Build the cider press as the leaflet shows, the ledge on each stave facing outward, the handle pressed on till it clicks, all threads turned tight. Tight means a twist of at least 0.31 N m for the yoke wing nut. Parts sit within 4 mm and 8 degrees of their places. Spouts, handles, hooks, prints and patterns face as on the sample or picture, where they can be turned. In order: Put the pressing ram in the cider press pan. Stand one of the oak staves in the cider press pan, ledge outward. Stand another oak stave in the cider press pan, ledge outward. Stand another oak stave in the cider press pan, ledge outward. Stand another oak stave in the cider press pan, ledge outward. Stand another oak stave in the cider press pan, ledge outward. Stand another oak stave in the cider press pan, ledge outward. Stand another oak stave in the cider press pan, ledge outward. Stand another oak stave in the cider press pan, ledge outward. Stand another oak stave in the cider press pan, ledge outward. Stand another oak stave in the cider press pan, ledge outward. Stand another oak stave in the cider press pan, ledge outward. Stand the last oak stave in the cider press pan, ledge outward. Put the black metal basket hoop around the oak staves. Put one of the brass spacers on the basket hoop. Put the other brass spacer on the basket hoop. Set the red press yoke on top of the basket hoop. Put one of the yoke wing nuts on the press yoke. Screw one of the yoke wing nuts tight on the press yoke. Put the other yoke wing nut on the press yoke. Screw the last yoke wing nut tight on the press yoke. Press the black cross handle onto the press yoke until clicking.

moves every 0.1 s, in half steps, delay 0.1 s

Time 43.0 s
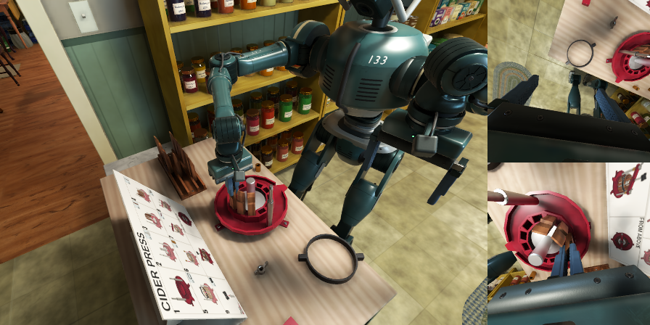C542 R489641370500600500415500448006e484580444 L572592329500600500433500574110e644560322

hold
hold
hold
R500498500
R500484500
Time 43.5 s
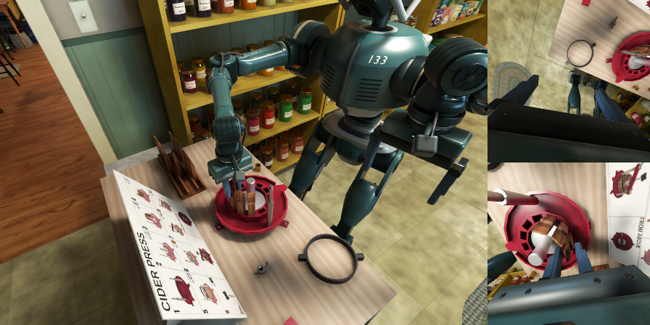C542 R489641370500600500415500448025e484580444 L572592329500600500433500574110e644560322

R499464502
R487450515
R471446532
R448466556
R430490575
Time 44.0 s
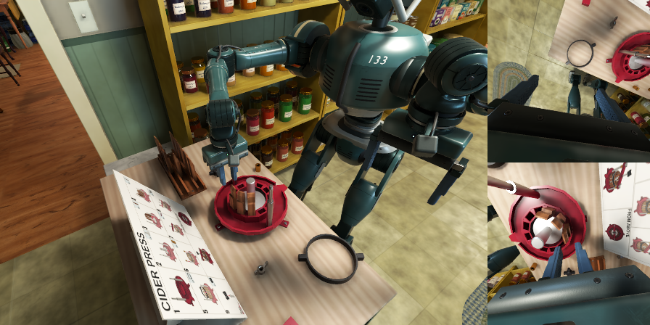C542 R485630375500600500415500448025e482576448 L572592329500600500433500574110e644560322

R418514589
R416524593
R414530596
R414528592
R419526587
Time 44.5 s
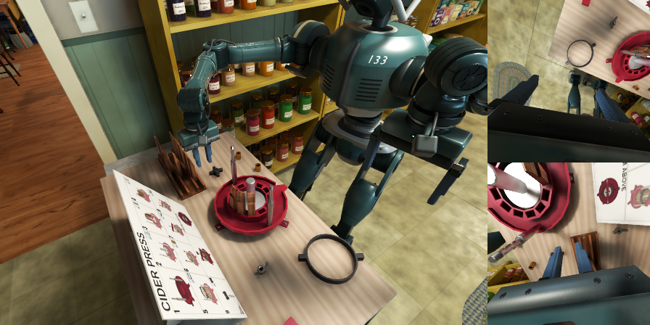C542 R464635398500600500415500448025e476577470 L572592329500600500433500574110e644560322

R428524579
R445518561
R464512539
R482506520
hold
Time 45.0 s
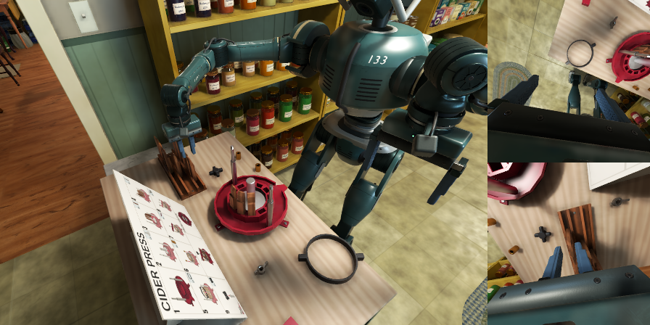C542 R449640415500600500415500448025e475580484 L572592329500600500433500574110e644560322

hold
hold
R501518498
R501534498
R501544498499498502500
R499538497
